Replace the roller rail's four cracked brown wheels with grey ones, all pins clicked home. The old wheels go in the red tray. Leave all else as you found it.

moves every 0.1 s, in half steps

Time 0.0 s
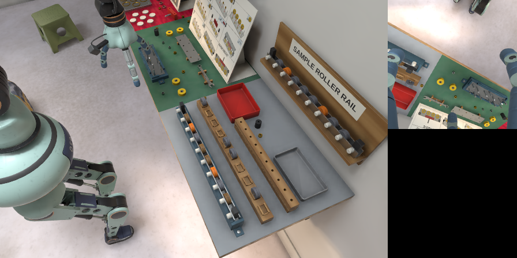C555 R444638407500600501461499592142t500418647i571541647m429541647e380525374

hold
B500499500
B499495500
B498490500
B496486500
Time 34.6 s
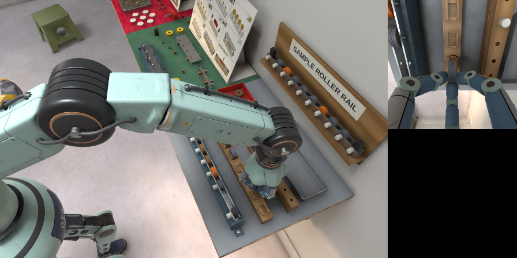C555 R535671320500600500599500485007t500485646i510507646m493504645e455575313

hold
R498500500498500502500t500505497i497494497m499501501
R487494496487498506500t500505497i497495497m502499498
R475486493476494512500
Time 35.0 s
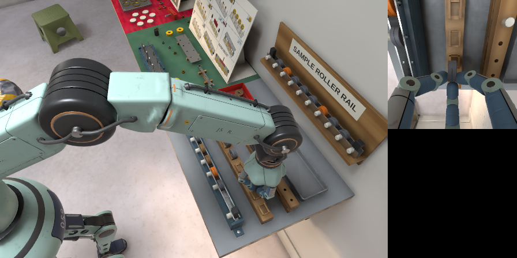C555 R534671320498600496599501486008t500485646i511507646m493505645e455575314

R471482493469492515500i496494497m502498498
R471484491467494514500t500506497i496492497
R469486490467494514500t500507497i495491496m502499499
R467488490467492514500t500508497i494491496m503498499
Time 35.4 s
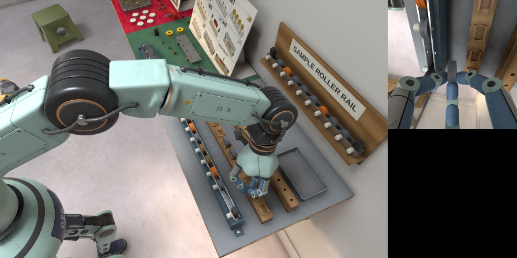C555 R527667317489595472599509490007t500486646i511507646m494504644e454575319

R463494491469492515500t500509496i493490495m504498498
R458500495471494513500t500510495i492489494m505497497
R462512497480496509500m504498498
R471518503491498504500
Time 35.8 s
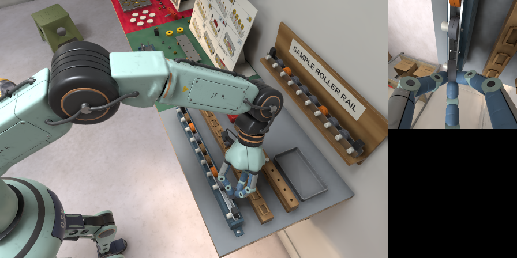C555 R518667315483587454598516493006t500486646i511507646m495503643e453575324

R484514501t500506497i495491496m499501501
hold
Rt500507497i494491496
hold
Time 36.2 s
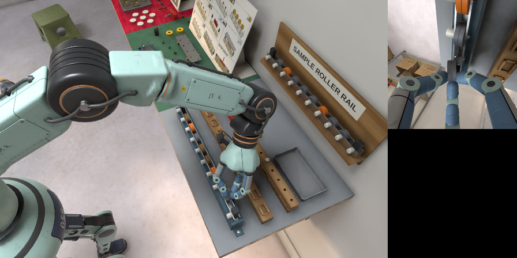C555 R516669315482586453598517493007t500486646i511507646m494504644e453575325

hold
R500506500499506496500
R500510500499510492500
R502510500
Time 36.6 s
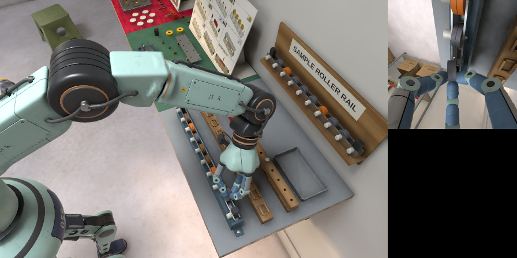C555 R516670315483587453598514489007t500485646i511507647m494504644e453575325

R502508500
R504506503
R504502503
R502500500501500494500
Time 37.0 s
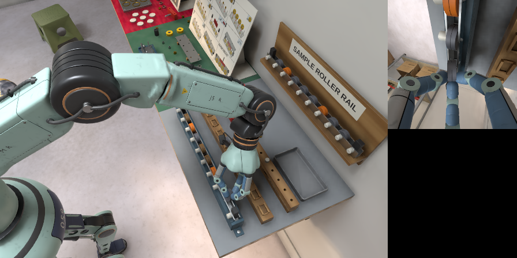C555 R517672316483587453598513488007t500485646i511507647m494504644e453576325

R500500500504500489500
R496498499508500479500
R492498497511500474500
R491500496511500472500t500508496m500499500
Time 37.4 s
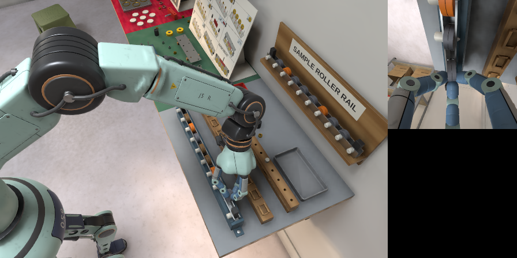C555 R516672315495591458599500489007t500486646i511507647m494504644e449567324

R491502496511500472500t500509495i492490494m501498499
R491506496511500474500t500508496i493491495m500499500
R491510496510500477500t500507497m499500500
R492512497506498487500
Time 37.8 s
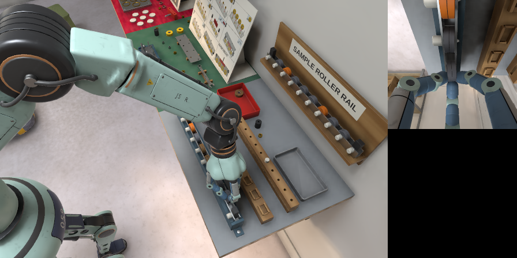C555 R515673315513593465597481488007t500486646i511507647m494503644e442558321

R496512499
R498514500500500500500
R500514500t500506497i495494496m502499499
R500508500t500505498i496495497m501500500
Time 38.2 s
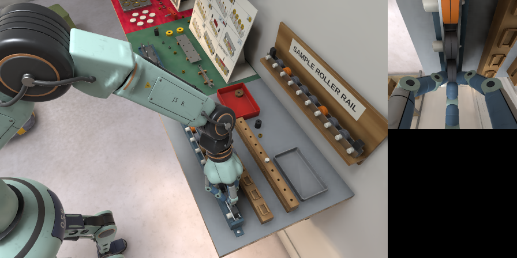C555 R514676315515593466597479488007t500485646i510507646m494503644e443558321

Ri497494498m500501500
Rt500506497i496493497m501500499
Rt500507497i496492497m502499499
Rt500506498i496494498
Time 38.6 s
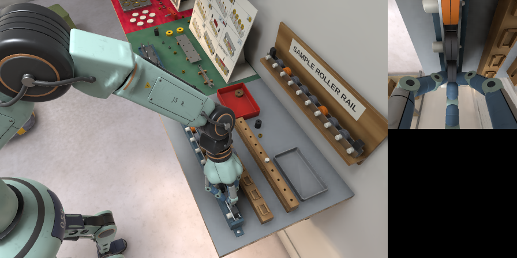C555 R514676315516593466597479488007t500486646i510507646m494504644e443558321

Rt500502499i499498499m501500500
Rt500499500i501501500m499501500
Rt500496500i503502500m497502500
Rt500495500i505503500m495503500
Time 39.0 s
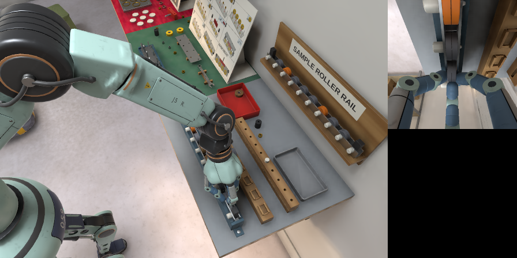C555 R514676315515593466597479488009t500483647i510508645m493504644e443558321

Ri505502501
Rt500499500
Ri503501501m495503501
R500496500i502500501m495503502
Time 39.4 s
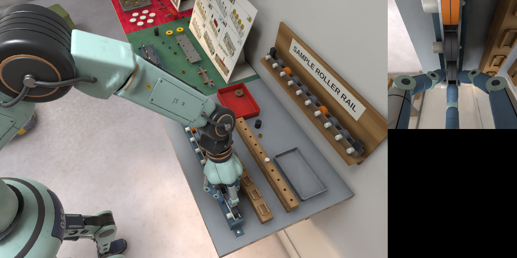C555 R514676315515593466597480488018t500480647i515510646m488507644e443558321

R502482500m495503502
R504468503500496500500t500499500i502500500
R514468515501486504500i501500500m498501501
R524476525502474511500
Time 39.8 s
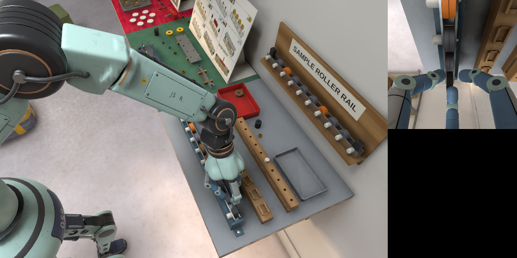C555 R516671316516593467598481492023t500480647i517510646m484509646e441556321

R531490530502470513500
R531500532502468511500
R531504532502468511500
R531504532502468511500
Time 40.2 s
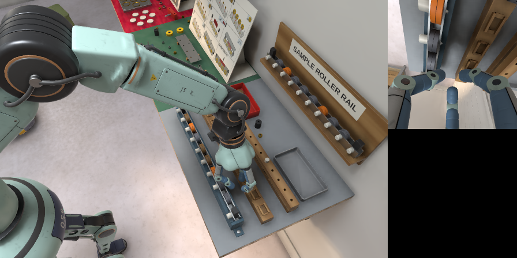C555 R522670323515595472598489516023t500480647i517510647m483510646e444560323

R533506532502468511500
R533506532502468511500
R533506532502468511500
R531506532504466511500
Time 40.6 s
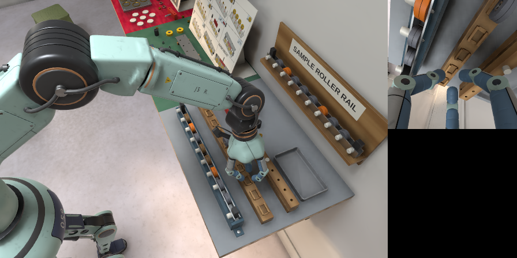C555 R529671330513596477592497539023t500480647i517510647m483510646e448567325

R531506530504466511500
R533506530502468511500
R535506533502468511500
R535506533502468511500
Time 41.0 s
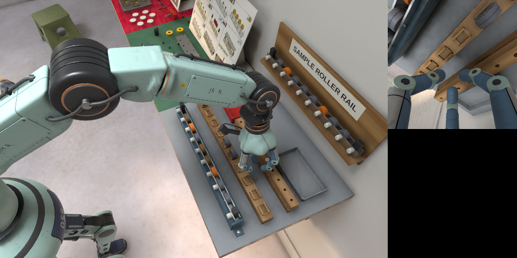C555 R536672337510598482580503561023t500480647i517510647m483510646e453577327

R535508533502468511500
R534510535502470511500
R533514532503478507500
R528516525501488504500
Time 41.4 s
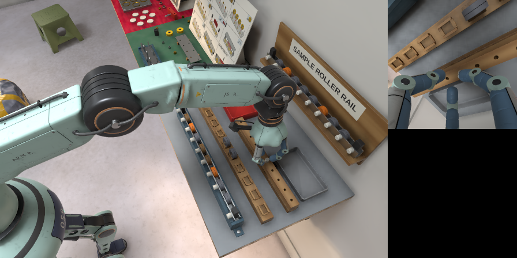C555 R544674345506599485564507576023t500480647i517510647m483510646e459594329

R514510515
R505506507
hold
hold
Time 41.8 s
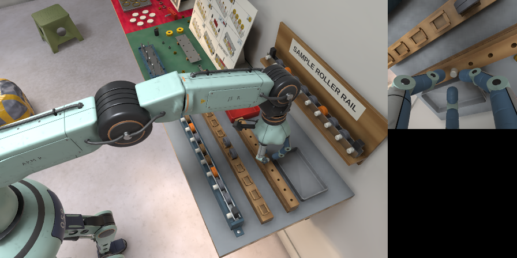C555 R546676347505599485563508577023t500480647i517510647m483510646e460603330

R500510500t500501500i499499500m501500500
R498518502t500504499i495497498m505497498
R498520502t500501500i499500500m501500500
R500518500t500503499i496497498m504497498
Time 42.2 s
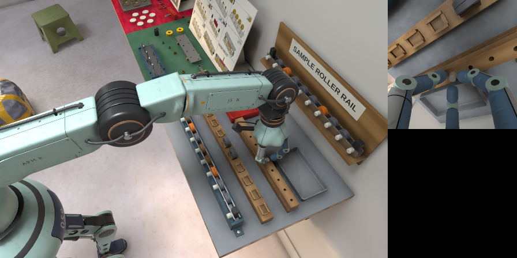C555 R545679347505599485563508577018t500482646i514508646m486508646e460603330

R500518500t500499501i502501501m498501501
R502514500
hold
R500506498500498500500
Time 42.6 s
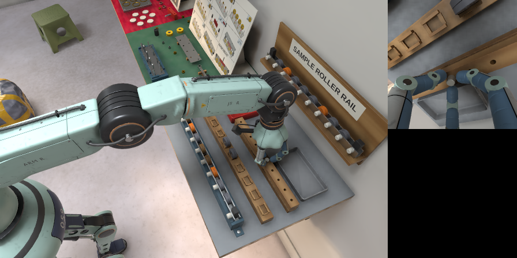C555 R545681347506599486563508577019t500481647i514507645m485509646e460605330

Rt500506500i498500502m504498501
Rm504498500
Rt500506500m505497500
R500506498t500504499i497499501m506497499
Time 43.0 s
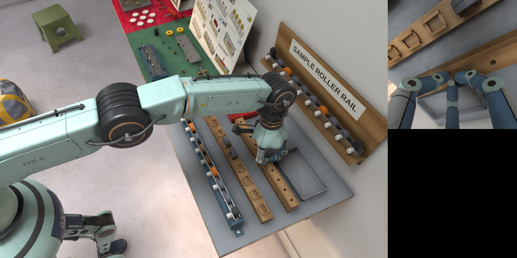C555 R545681347506599486562508578012t500486647i511506646m487508647e460604330

Rt500501499i497499501m501499499
Ri497498501
Rt500504498i499500499m505497497
Rt500508497i496498497m510494495
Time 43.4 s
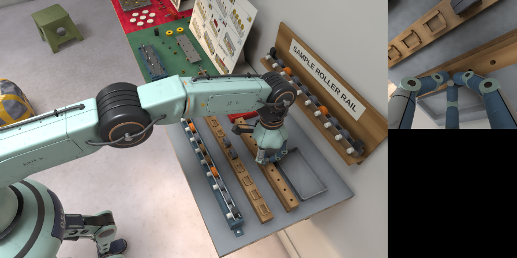C555 R545681347506599486562508578010t500486647i508505646m487508647e460604330

Rt500512495i492495494m515491492
Ri490494494
R500502500
R498496500
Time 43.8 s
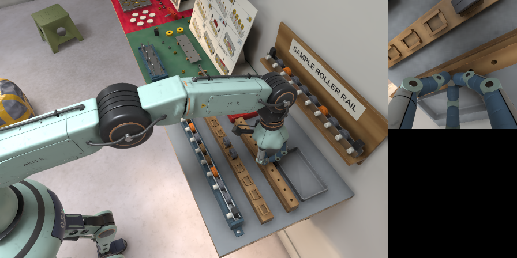C555 R546681347506599486562508578008t500488647i508505645m489508647e460605330

R498488500
R500480500t500509496i492496496m511491494
R500474500t500508496i494497497m509492495
R500470500
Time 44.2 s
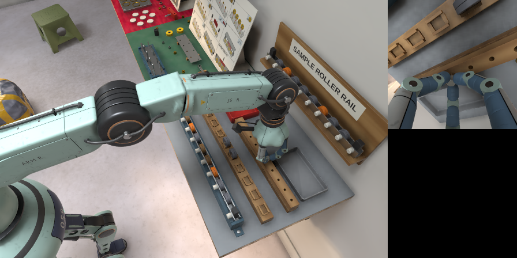C555 R546677347506599486562508578008t500488647i509505645m489508647e460602330

R500468500
R500466500
R500466500
R500470500
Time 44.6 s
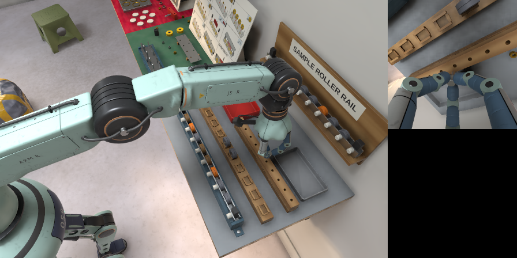C555 R546670347506599486562508578008t500488647i509505645m488508647e459599330

R500476500
R500488500
hold
hold
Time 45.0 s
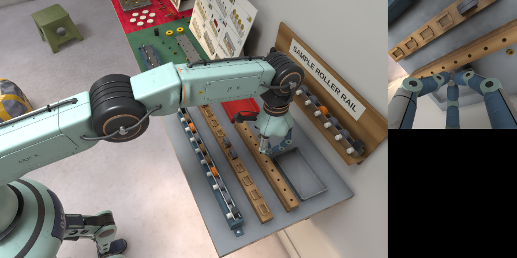C555 R546667347506599486562508578008t500488647i509505645m488508647e459598330

R499496506507514493500
R500494512517526487500
R496490513519528483500i493497496m510491494
R489490514520526481500t500509495i492496495m511490493
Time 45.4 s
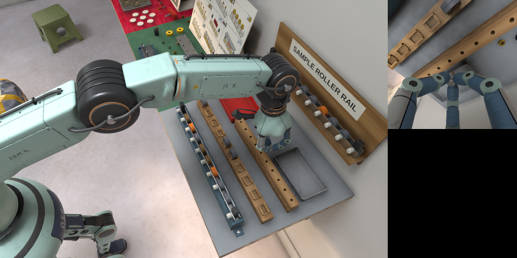C555 R545666349512599493573496568008t500488647i508505645m488508647e456586329

R483490515518524479500t500510495i490495494m513490492
R476490512518524477500
R470490509518524477500m513490492
R464490506518524477500
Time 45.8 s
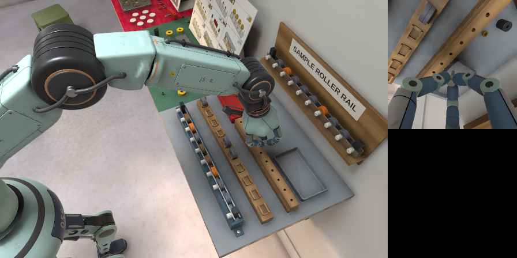C555 R541664352528596503582474551008t500488647i508505645m488507647e448567327

R459492501520522477500t500509496i493496496m511491494
R456492496521522475500t500508497i494497497m509492495
R455494492520522477500
R453494488522520480500
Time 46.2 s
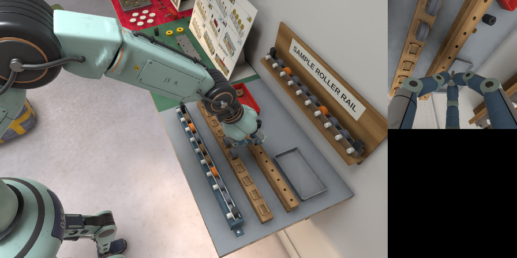C555 R532662352546588510583453531008t500488647i508505645m488507647e437553324

R452494483526518480500m510491494
R454496475526518480500
R457496468526516480500
R457496468530514481500
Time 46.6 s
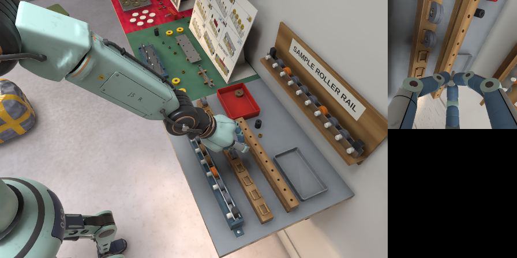C555 R523660346562576519576436509008t500488647i508505645m488507647e430545320

R455498466531512483500
R458500460531512483500
R463500455533510484500
R466504451533510486500t499509495i493496496m511491493
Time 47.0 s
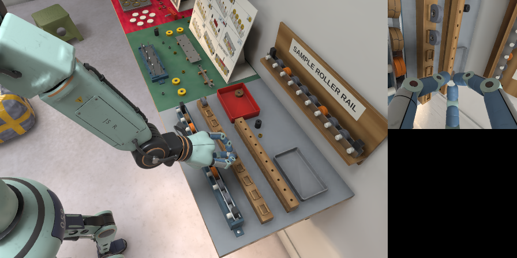C555 R514659338573562530567428485008t500488647i508505645m488507647e428543315

R466508449535510488500t499510495i492496496m513490493
R468510450535510486500t499511495i491495495m514489492
R472516450535512486500
R475520449535512486500
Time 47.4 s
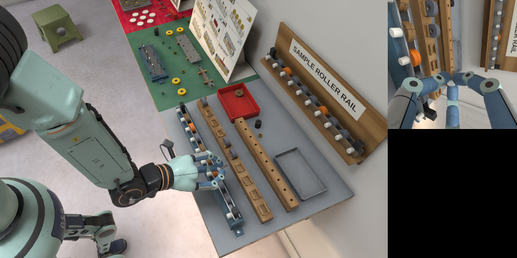C555 R507661327581546537558429461008t500488647i508505645m488507647e435547307

R477528449535510486500
R479534449535512488500
R480546452534512490500
R481556456534512490500
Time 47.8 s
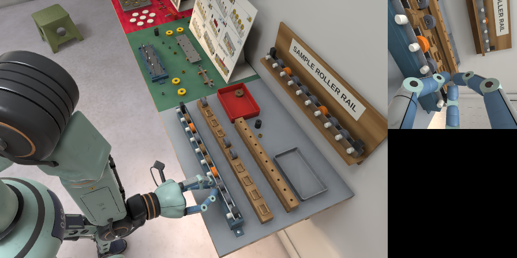C555 R502667316587528539548437438008t500488647i508505645m488507647e448562297

R485568461534514492500
R488572467532514493500
R497548483519508495500t499509495i493496496m511491493
R505518497t499508496i496498498m510492494
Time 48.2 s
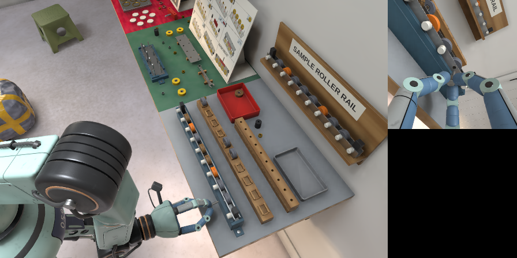C555 R499680310592516536539450423008t500488647i508505645m488507647e459584291

Rt499508496
Rt499508496
R502500500t499508496i495497497
hold
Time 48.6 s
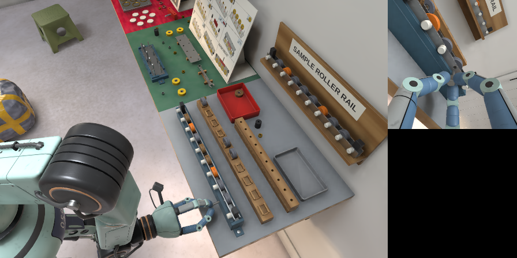C555 R500680310592516536539450423008t500488647i509505645m489507647e459585291

hold
hold
R506500501
R512498502
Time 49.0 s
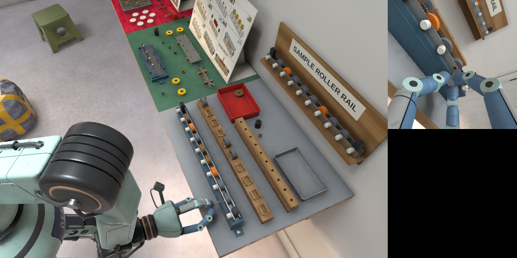C555 R501680310592516536539450423008t500488647i509505645m489507647e459585291

R511498504
R509500504t499508496m511491493
R509500504
R509500504
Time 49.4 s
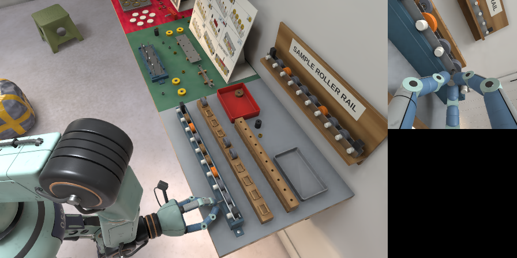C555 R503680311592516536539450423008t500487647i509505645m489507647e459584292

R509500504
R509500504
hold
hold
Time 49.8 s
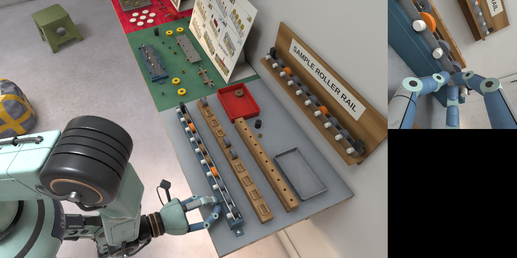C555 R505680311592516536539450423008t500487647i509505645m489507647e459584293

hold
R508500503
R513500506t499506497i496499498m507493495
R511500504t500502499i499500500m503498499
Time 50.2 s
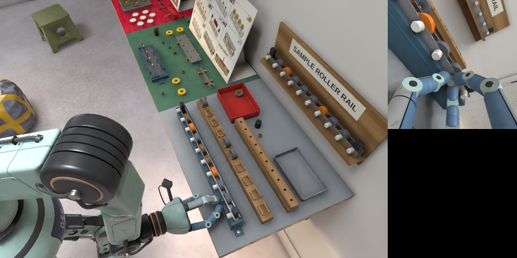C555 R506680312592516536539450423008t500487647i509505645m488507647e459584294

Rt500499500i501501500m499501500
Rt500497500i503501500m497502500
Rt500495500i504502500m496502500
hold
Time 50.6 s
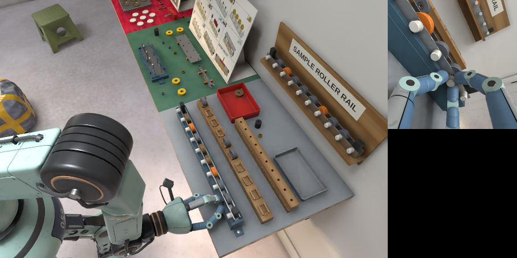C555 R507680312592516536539450423015t500484647i512506645m486509647e459583294

hold
hold
Rt500499500m498501500
R492500497
R485500495t500505500i498499501m503497500
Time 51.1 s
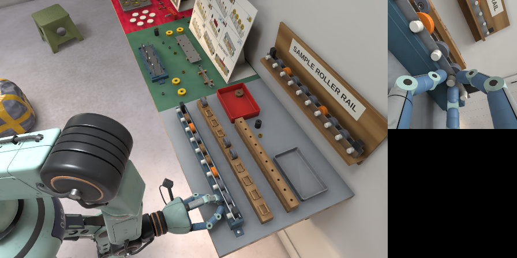C555 R506680312592516536539450423019t500482647i513507646m484510647e459583294

R481502493t500504498i497499499m505496498
R483504493t500507497i493496497m510493496
R489502496t500505500i496498501m505497500
Rt500502501i499499501
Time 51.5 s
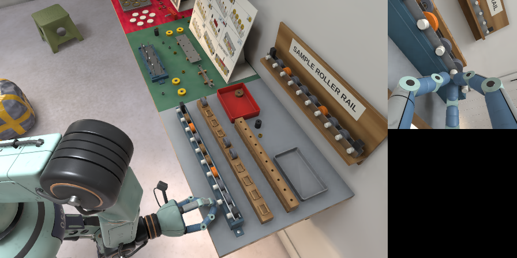C555 R502680311592516536539450423005t500488645i508505645m492505645e459584292

R506500503t500501502i499500502m501499502
R513500506t500504500i496498500m503498500
R517500507m504497500
R517500507t500505500i496497500m504498500
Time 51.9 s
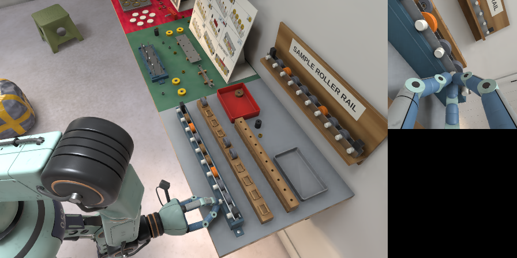C555 R504680311592516536539450423001t500491647i507504647m492504647e459584293

R517500507i498499500m502500500
R521500508t500504498i495498497m506498497
R519500507t500507495i491495493m510495493
R517500507t500509494i487493491m514493491
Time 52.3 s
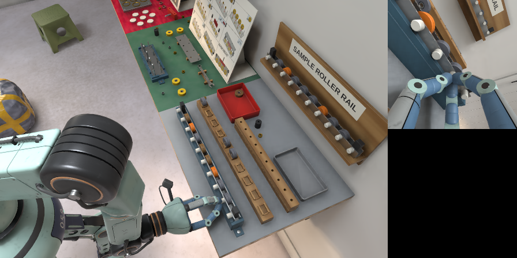C555 R506680312592516536539450422000t500492647i507503647m493503647e459584294

Ri487493492
hold
hold
R498498502t500506496i489494493m511495493
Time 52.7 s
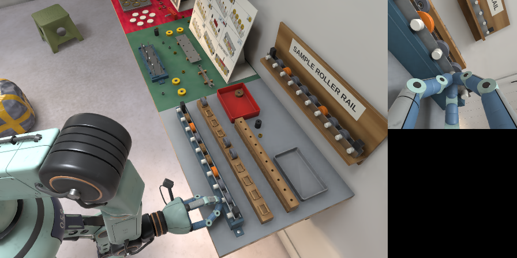C555 R506680312592516536539450422000t500493646i507503646m493503646e459583294

R481494503t500500499i496499497m504499497
R467494523t500492501i506504500m495504500
R461494550502500500500t500490501i510506501m491506501
R462498576t500491501
